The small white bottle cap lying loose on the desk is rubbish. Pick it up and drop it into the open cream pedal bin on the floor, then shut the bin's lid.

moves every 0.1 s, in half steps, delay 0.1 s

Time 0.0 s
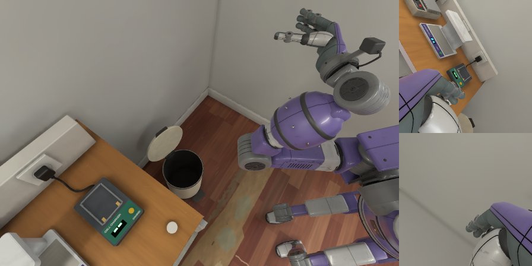C561 R557568357427510567568499574096t515488623i521606624m504606625r487607622e545633304 L536595210502516599593463505096t515512623i521394624m504394625r487393622e590643143

hold
R493508493500498498500t500506501i500494501m500494500r500494500
R480520482501492496500t500511501i500489501m500488500r500488500
R465534468502486491500t500511501i500488501m500488500r500488500
R453546458504482487500t500512500i500488500m500488500r500488500
R445556448505478483500t500505500i500498500m500499500r500495500
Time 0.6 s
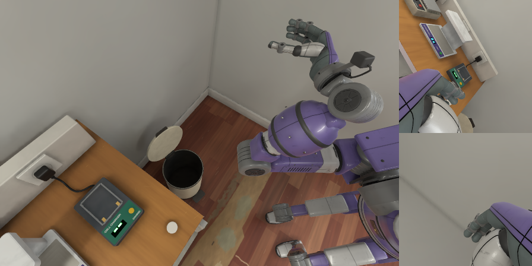C561 R550575351422513561561494579075t515501624i521591626m504592625r488592622e546640299 L536595210502516599593463505096t515512623i521394624m504394625r487393622e590643143

R439562441504474481500t500517500i500492500m500496500r500495500e520568465
R438564435504470479500t500503500i500497500m500495500r500497500
R440564434506470478500t500510500i500494500m500495500
R442564434506468478500t500496500i500501500
R444562434506468478500
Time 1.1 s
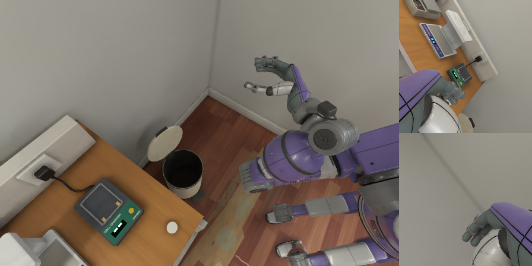C561 R536590336413524543540482590058t515513625i521585626m504587625r488587622e551655291 L536595210502516599593463505096t515512623i521394624m504394625r487393622e590643143

R446560435506468476500e531548473
R448558435506468476500e527542484
R453554438504468477500e523536493
R455554436506466476500e522532498
R457550437506468478500e520526500
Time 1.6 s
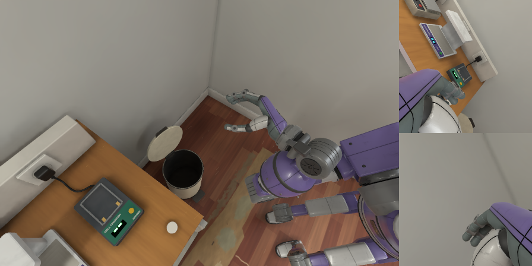C561 R521607316411543517505472596064t515508625i521586626m504587625r488587622e560669285 L536595210502516599593463505096t515512623i521394624m504394625r487393622e590643143

R457548439506468478500e516522501
R460546441506468476500e513516502
R462544440506466476500e511512504
R464542440506466476500e509510502
R464540442506468478500e507508495
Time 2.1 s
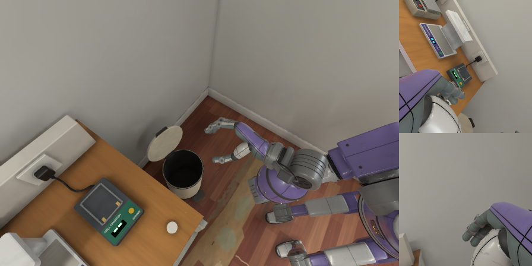C561 R512618301418558497475469592064t515508625i521587626m504587625r488587622e563673286 L536595210502516599593463505096t515512623i521394624m504394625r487393622e590643143

R462540440506468476500e502504498
R462538440506466476500e497498505
R464534442504468479500e495494507
R464532444504468479500
R464530442506468478500e490488500
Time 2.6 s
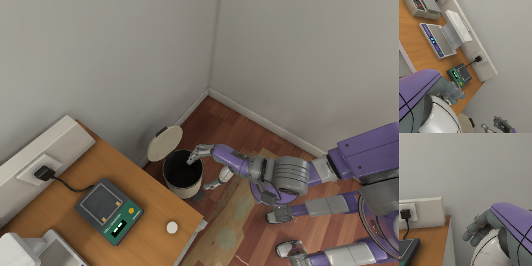C561 R503629285435573479445473579064t515508625i521587626m504587625r488587622e563673286 L536595210502516599593463505096t515512623i521394624m504394625r487393622e590643143

R464528442506466478500e485484509
R465526446506468478500e484482503
R463524446506468478500e486478491
R465522448504470479500
R469514457503474483500e484478493
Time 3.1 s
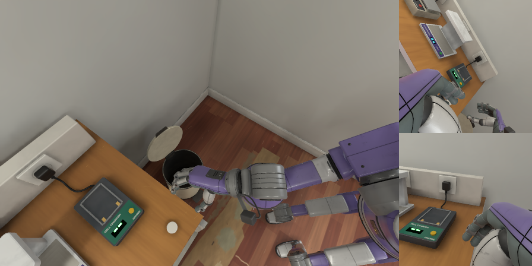C561 R495637270459586468420483558064t515508625i521587626m504587625r488587622e560669286 L536595210502516599593463505096t515512623i521394624m504394625r487393622e590643143

R475510466504480487500e485478505
R478508474504484489500e486480511
R486504482501490494500e491486508
hold
hold
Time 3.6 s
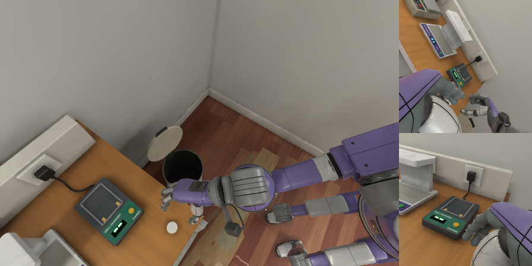C561 R490639263473590465411491545064t515508625i521587626m504587625r488587622e557664286 L536595210502516599593463505096t515512623i521394624m504394625r487393622e590643143

hold
R498504500t500499500i500501500
R495518493t500504500i500496500m500495500r500495500e502508512
R489534486i500496500e505516524
R484550481m500495500r500495500e509520535
R483558477500500500500t500503500i500496500m500496500r500497500e510520539
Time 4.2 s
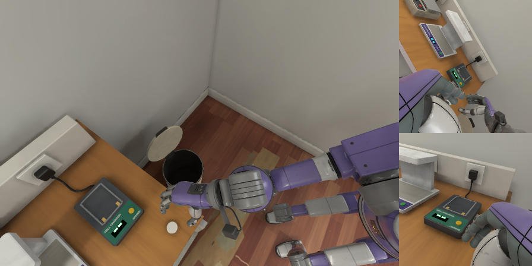C561 R488644261473590465411491545057t515511625i521583626m504582625r488583622e558667290 L536595210502516599593463505096t515512623i521394624m504394625r487393622e590643143

R483558477t500503500i500498500m500499500e509518537
R484556479t501513498i500493499m500496499e508516531
R487540484t500500499i500499500m500499500r500499500e507510523
R492530489t500498500e505506515
R497514495i500502500e504502509
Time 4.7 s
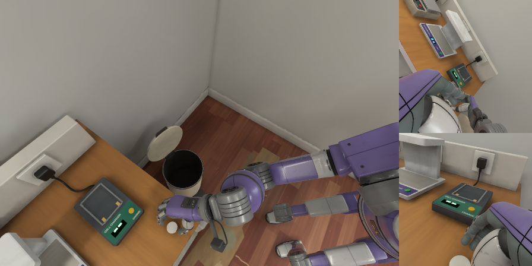C561 R485656256473590465411491545044t516519624i521578625m504578625r488580622e559670296 L536595210502516599593463505096t515512623i521394624m504394625r487393622e590643143

hold
hold
hold
Rt500506500i500494500m500494500r500494500
Rt500512500i500489500m500489500r500489500
Rt500512500i500488500m500488500r500488500
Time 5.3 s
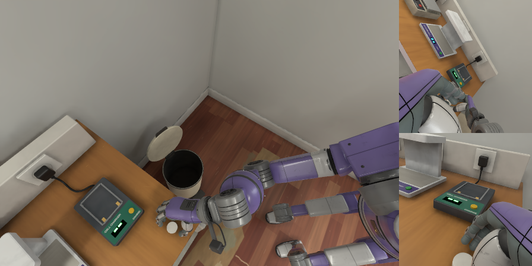C561 R484658255473590465411491545047t515516624i521578625m504578625r488580622e560670298 L536595210502516599593463505096t515512623i521394624m504394625r487393622e590643143

R500504500t500511500i500488500m500489500r500488500
Rt500503500i500495500m500494500r499495500
Rt500500499i500500499m500498499r499494500
Rt500506498i500499499m500498498r499493500
Rt500513497i500495499m500497498
